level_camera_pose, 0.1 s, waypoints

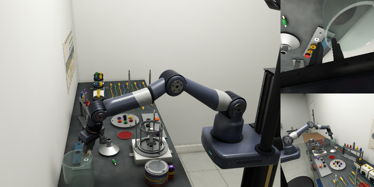R -231 710 1025, -27 94 19, -58 -1 -81, 23. Base. Camera 1713, 0 39 92, 100 0 0
R442678506473594519442499419023 B500500500

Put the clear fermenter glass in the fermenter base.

R442679506472594520442499419023 B500501500
